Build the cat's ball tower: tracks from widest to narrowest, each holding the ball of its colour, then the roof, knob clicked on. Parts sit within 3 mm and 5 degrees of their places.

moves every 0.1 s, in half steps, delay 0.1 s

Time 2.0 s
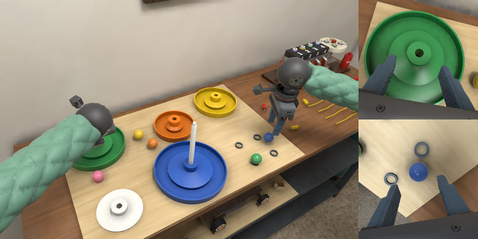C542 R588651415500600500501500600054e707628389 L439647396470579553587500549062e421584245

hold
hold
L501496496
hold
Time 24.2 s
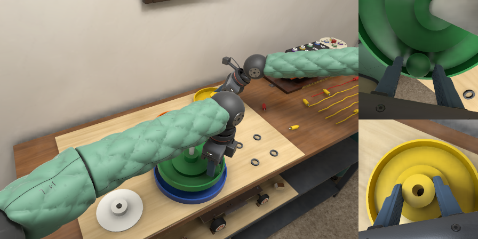C542 R543659467442579522535500594043e685579403 L533647368500600500551500586047e444581280

L496382500500522500500e511450498
L492382503500524500500e513452499
L484380509500524500500e513456499
R501492496 L475390516500524500500e513468501
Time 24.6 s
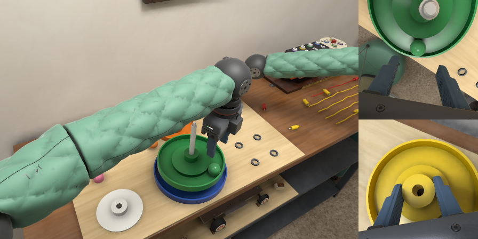C542 R543659467442579522535500594043e685579403 L532622369500600500565500576054e445568277

R501478496 L454412530500524500500e511480504
R501458496 L436440544500524500500e508498507
R498428489 L422482553500524500500e503522514
R493402478 L415518560500524500500e500540517
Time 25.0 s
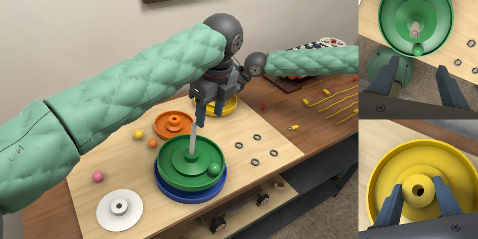C542 R543654467443579521535500594043e686578402 L522606377500600500577500563054e446565276

R489392462 L412544561500526500500e500550522
R488398448 L416554558502526501500e503552525
R485406439 L421560555501524503500e507550526
R480410428 L423564556501524503500e512550530
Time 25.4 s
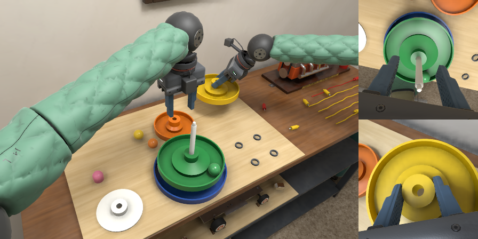C542 R540633459443579522535500594043e689574399 L503615390501600500588500548054e445574279

R477420420 L425566555502526501500e514550531
R476428418 L424566552502526501500
R474430411 L422570552502524501500
R474436411 L428570549502524501500
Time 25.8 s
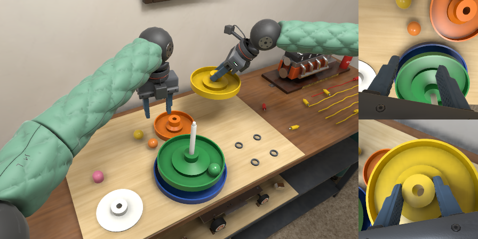C542 R535617443443579522535500594043e689567397 L487629402501600499595500531054e446584283

R472438406e477458498 L432578549502522501500
R472444406 L440576544501518503500
R472446401 L459566529501510503500e526542532
R472448401 L480548514e520532525
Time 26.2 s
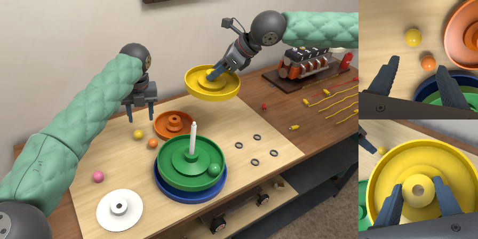C542 R529605423443579522535500594043e686557395 L473646413500600499599500517054e449593288

R472456399 L493522502e514520514
R470460394
R469474396
R467486395
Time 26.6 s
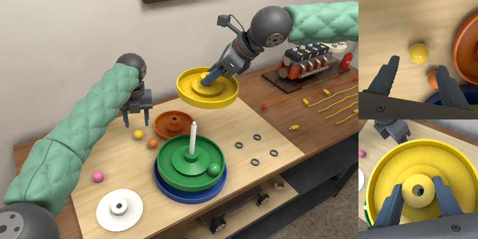C542 R523597402443579522535500594043e680544392 L472651414500600500599500516054e449595288

R468506398
R472518401e441452499
R479522428
R487522454
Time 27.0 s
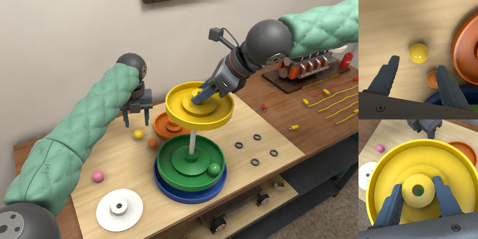C542 R517599382443579522535499594043e670533390 L471651414500600500599500516054e449594288

R497514480499500502500
hold
hold
hold
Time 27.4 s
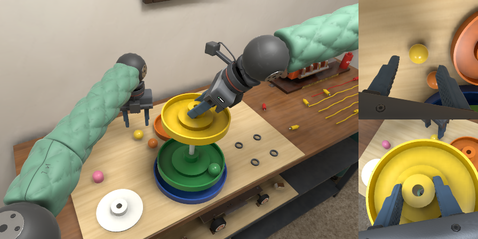C542 R516602379442579522535500594043e669532390 L472651414500600500599500516054e450594288

hold
hold
R499496497
R499496497
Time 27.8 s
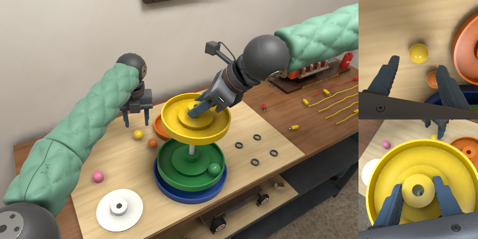C542 R516602379442579522535500594043e669532390 L471651414500600500599500516054e449594288

R499496497 L501496498
hold
hold
hold
R500508496
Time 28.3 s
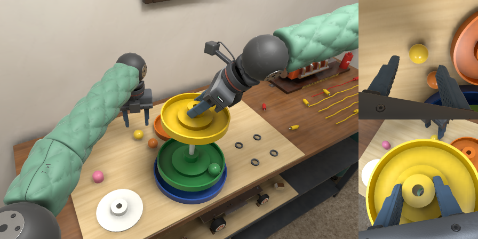C542 R515602379442579522535500594043e668532390 L472651414500600500599500516054e450594288

R499522497
R501532498
R501534498
R501536496
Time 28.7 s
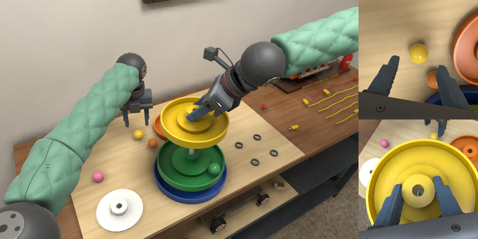C542 R515607379442579522535500594043e667533391 L472651414500600500599500516054e450594288

R501536496
R502536494
R500536496 L501498496
R500540496 L501508496
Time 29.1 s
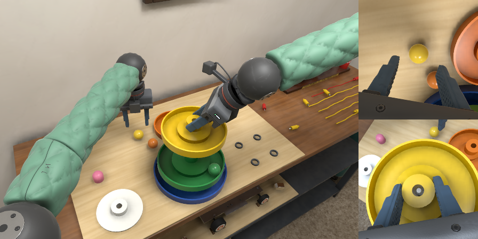C542 R515617379442578522535500594043e664535394 L472651414500600500599500516054e450594288

R501548496 L500522496
R501562496e472532528 L499544497
R501570496e469538531 L499558497
R501556496e471530525 L501550498
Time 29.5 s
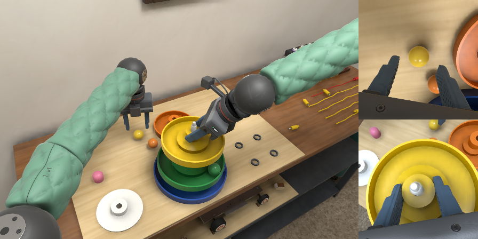C542 R515628379442579522535500594043e660540398 L472658414500600500599500516054e449599289

R501534496500500500514e479516516 L501532496500500500477
Re486510509 L501512496
R502500494
hold
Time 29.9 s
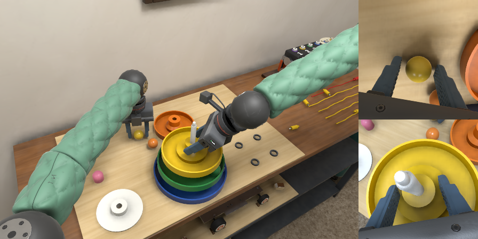C542 R515635379442579522535500594057e658542400 L472664414500600500599500516035e449602289

R499498497
hold
L501498496500500500496
L501496496
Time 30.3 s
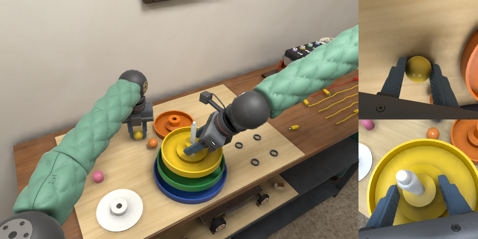C542 R515635379442579522535500594057e658542400 L472664414500600499599500516034e449602289

hold
hold
R511482494 L500482496502502501500
R523464490501500498505 L499464491502506501500
R546440486497498490500 L500440472500514500500
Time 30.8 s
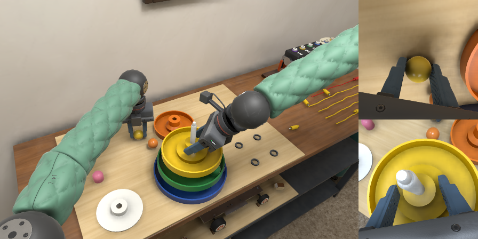C542 R517634379442579522535500594057e662541399 L471663414500600500599500515034e449600288

R559426491496494483500e564484467 L500428449500522500500
R560430521494494476500e561502474 L500432423501528498500e458472452
R548450555493494474500 L498446409499530497500
R516484581491494473500 L505456408498530499500
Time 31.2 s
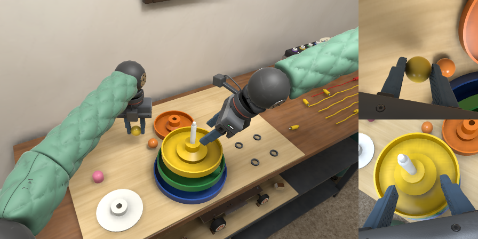C542 R528620381452586517532499595062e675541392 L471649401500600501600500499034e439593276

R489514596491494473500 L518458408498530499500
R467532597494492472500 L529456408498530499500e465482446
R456538588494492472500 L540456408498530499500e471482452
R448540581494494472500 L549454412500530500500e477482459
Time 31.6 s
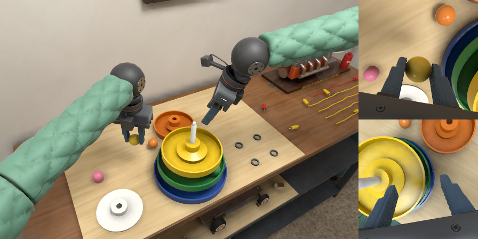C542 R526623398467594510527499596062e667538395 L475642385500600500598500480034e432590266

R443542575493494474500 L556456416500530500500e482488468
R442544572495494474500 L560456422498528499500e488490476
R442546572495494474500 L561462431498526499500e493490485
R445552567496494477500 L548470448499522497500e497496492
